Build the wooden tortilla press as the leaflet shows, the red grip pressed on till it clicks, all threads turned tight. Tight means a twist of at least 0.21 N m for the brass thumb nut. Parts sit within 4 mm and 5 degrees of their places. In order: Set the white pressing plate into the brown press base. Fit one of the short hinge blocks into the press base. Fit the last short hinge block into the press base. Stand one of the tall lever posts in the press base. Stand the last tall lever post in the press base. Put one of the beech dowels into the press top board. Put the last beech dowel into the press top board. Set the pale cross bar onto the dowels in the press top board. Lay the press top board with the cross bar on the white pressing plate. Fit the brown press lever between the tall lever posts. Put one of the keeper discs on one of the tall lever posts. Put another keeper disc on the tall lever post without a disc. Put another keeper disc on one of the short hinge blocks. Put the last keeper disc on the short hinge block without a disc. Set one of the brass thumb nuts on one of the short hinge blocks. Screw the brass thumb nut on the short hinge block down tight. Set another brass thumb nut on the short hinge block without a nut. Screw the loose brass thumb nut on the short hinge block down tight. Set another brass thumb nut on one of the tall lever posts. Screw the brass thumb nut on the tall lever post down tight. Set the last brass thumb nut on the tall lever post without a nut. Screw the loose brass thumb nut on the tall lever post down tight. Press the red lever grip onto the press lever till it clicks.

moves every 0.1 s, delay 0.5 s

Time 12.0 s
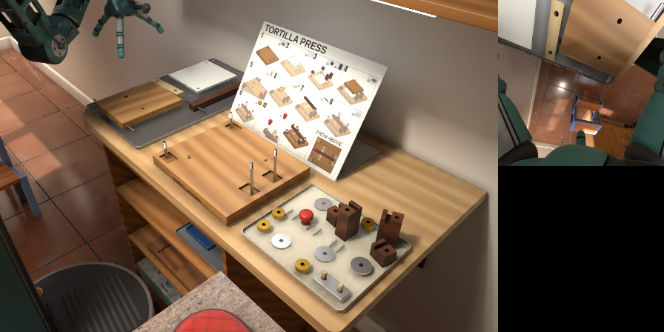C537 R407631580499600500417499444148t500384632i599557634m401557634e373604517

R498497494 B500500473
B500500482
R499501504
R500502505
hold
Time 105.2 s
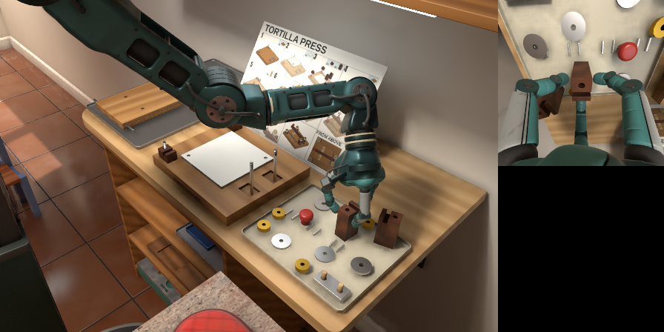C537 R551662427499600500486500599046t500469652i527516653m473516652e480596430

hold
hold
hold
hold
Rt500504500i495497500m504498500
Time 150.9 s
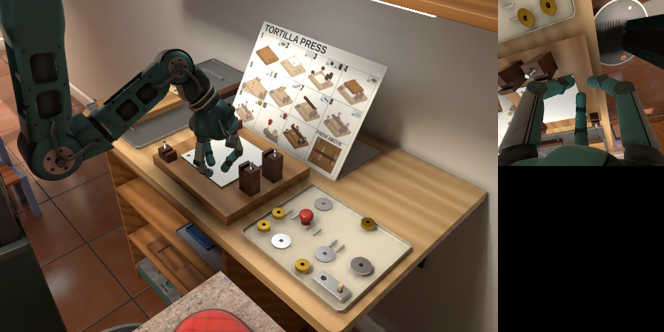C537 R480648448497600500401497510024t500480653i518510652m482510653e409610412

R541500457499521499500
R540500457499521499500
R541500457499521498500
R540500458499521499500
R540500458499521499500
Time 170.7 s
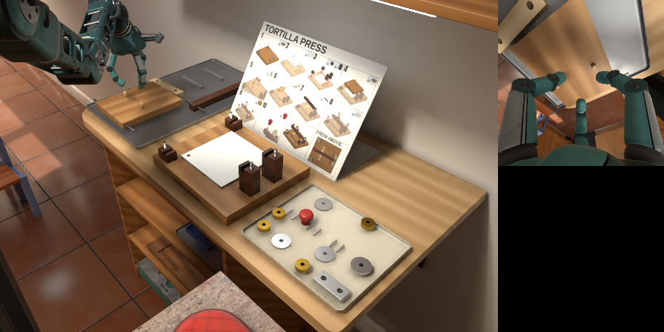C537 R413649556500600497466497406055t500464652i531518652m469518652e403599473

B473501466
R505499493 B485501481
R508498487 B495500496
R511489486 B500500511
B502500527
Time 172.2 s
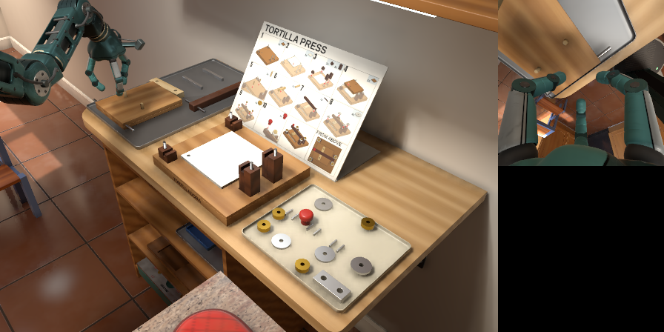C537 R398645544500600502456502410055t500464652i531518652m469518652e379601460

R503486498505500501500 B501501534
R494477505508500500500 B500501517
R489484506 B503501507
R491507501498500498500 B514501507
R495515504496500499500 B530501514
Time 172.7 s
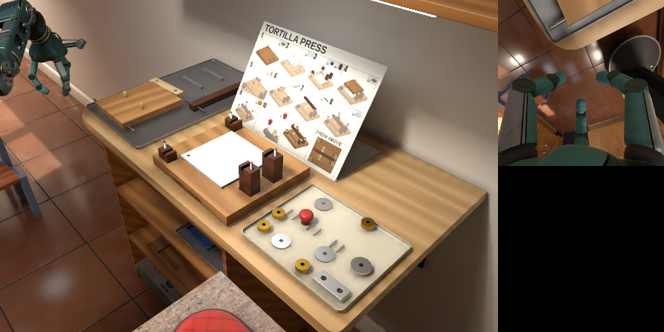C537 R356652550501600494479494402055t500464652i531518652m469518652e360602464

B544501518
B554501522
R506498496 B560502528
B562502531
R496499497 B560501529
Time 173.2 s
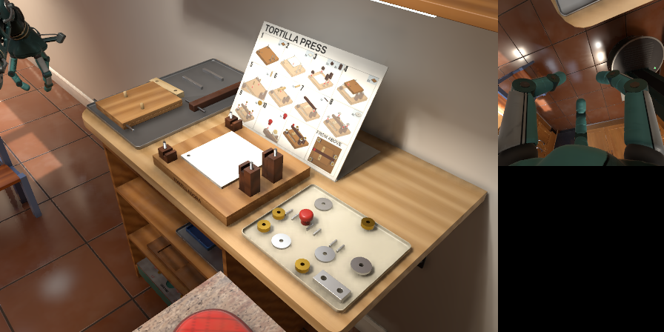C537 R345647549501600499487500401055t500464652i531518652m469518652e353599468

B554501526
B544501523
R499501498 B531500516
B516500506
R499497493
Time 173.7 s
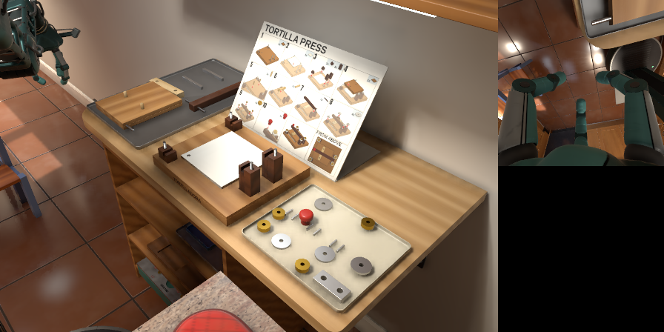C537 R352649568501600497498497400055t500464652i531518652m469518652e370598489

hold
hold
hold
hold
hold
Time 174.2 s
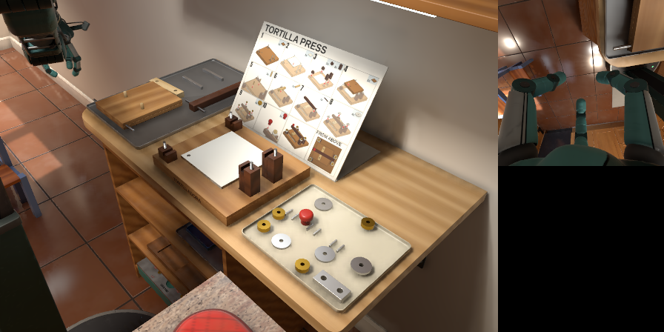C537 R355651580501600496504496400055t500464652i531518652m469518652e376598499

hold
hold
hold
hold
R510496501500503500500t500503500i497498500m503498500
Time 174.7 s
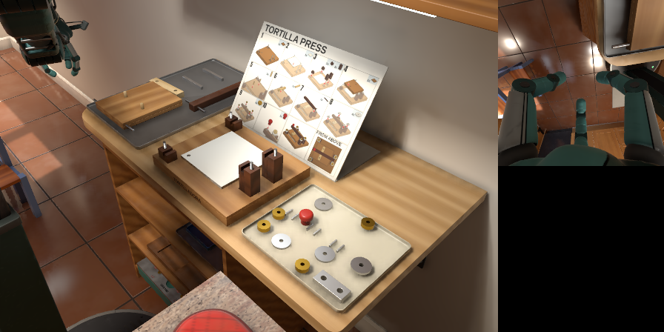C537 R354650579502600497504497400055t500464652i531518652m469518652e376598498

R521489503500507500500t500509500i492495500m508495500
R531483506500510500500t500512500i490494500m510494500
R537480508501512500500t500512500i490494500m510494500
R541478509501514500500t500512500i490494500m510494500
R542478509500514500500t500503500i497498500m502499500
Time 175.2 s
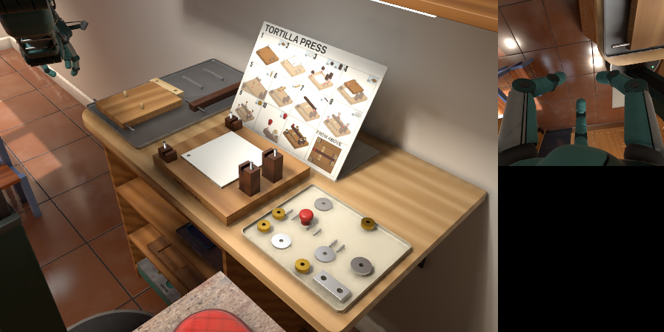C537 R354650578502600497504497400055t500464652i531518652m469518652e376598498

R542477510500514499500t500505498i493496497m507496497
R542477510500514499500t500502500i498499500m502499500
R542477509500514499500t500504501i497498501m503498501
R541478508500514500500t500502501i498499501m502499501
R536480507500512500500t500503499i496498498m504498498
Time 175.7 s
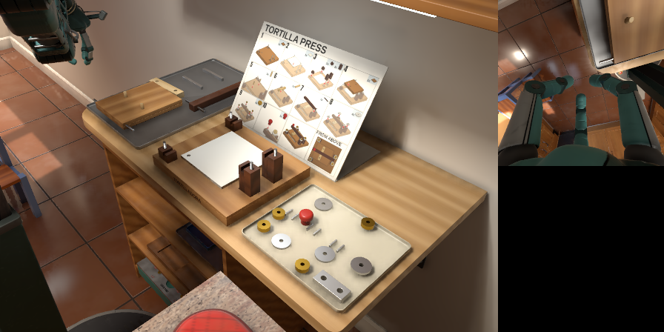C537 R370641583501600498486498401027t500479652i519511653m481511653e382598501

R530483506501510499500t500509496i488493494m512493494
R522487503501507499500t500500501i499500500m501500500
R515491501500505499500t500498501i502501502m498501502
R508495499500503500500m495503503
hold
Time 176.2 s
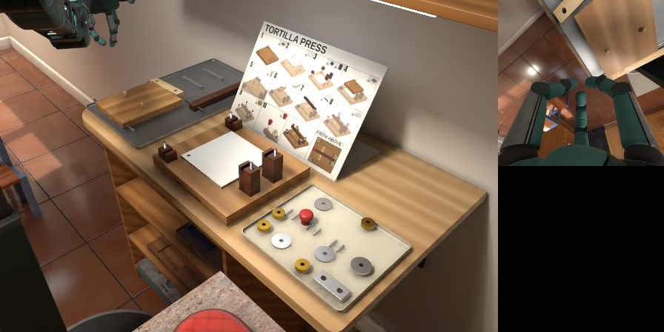C537 R392630588500600497462498408016t500485653i515508653m485508653e391591508

hold
hold
hold
hold
R498500498
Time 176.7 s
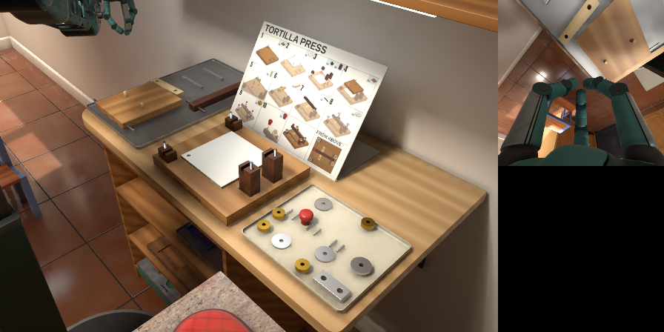C537 R403623591500600498450498413011t500486652i512507652m488507652e396586511

R498501498
R498500498
hold
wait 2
R499502497
R499507497e507493507
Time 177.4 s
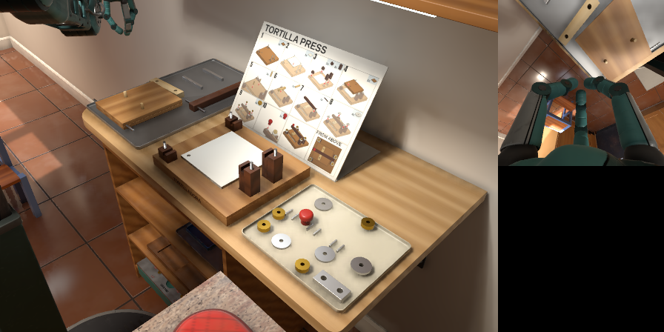C537 R403624592500600498450498413012t500486652i512507652m488507652e396586511

R499514497e507501507
R500520497e508507507
R500525497e508510507
R500526497e508510506
R499523497e507508507
R499520497e507507507
R499518497e507507507
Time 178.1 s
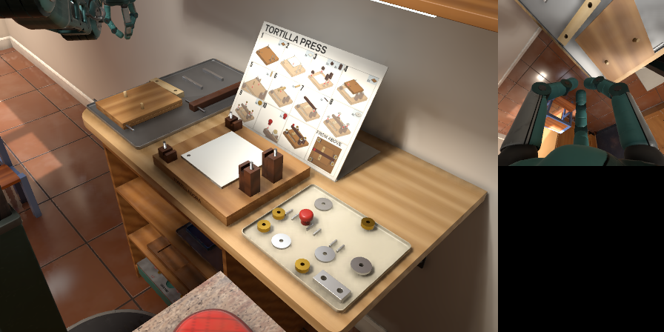C537 R403628592500600498450498413012t500486652i512507652m488507652e396589511

R499519497e507507507
R499518497e507507507
R500519497e507507507
R500518497e507507507
R499519497e507507507
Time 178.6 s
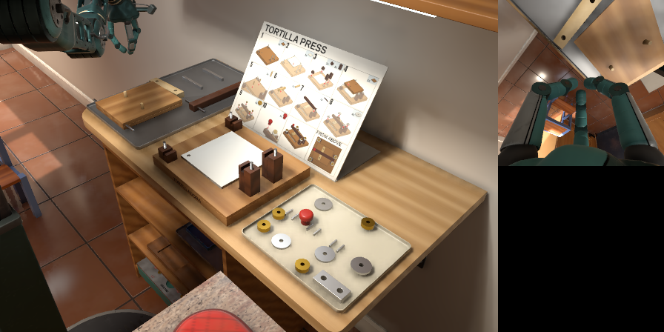C537 R403640592500600498450498413012t500486652i512507652m488507652e396600511

R499519498e507507507
R499520497e507508507
R499519497e507508507
R499515497e507506508
Re507500508
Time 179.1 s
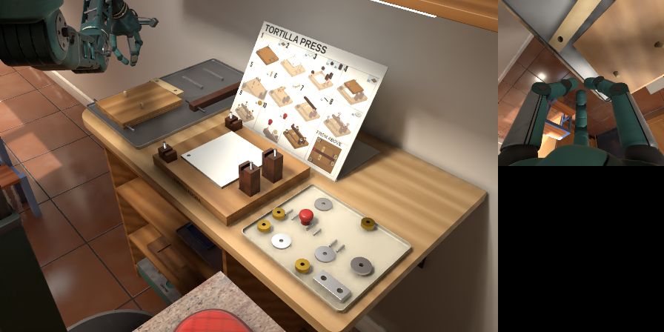C537 R403650591500600498450498413012t500486652i512507652m488507652e396610511

hold
hold
R500501497
hold
hold
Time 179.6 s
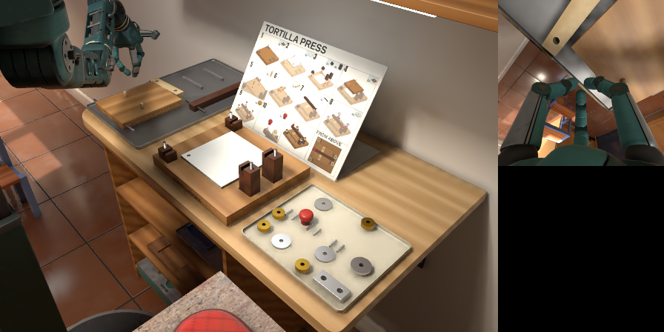C537 R403659592500600498450498413012t500486652i512507652m488507652e396619511

R506502498500502499500
R515505497500505499500
R527508497501509500500
R535510497501511500500
R537510497501511499500
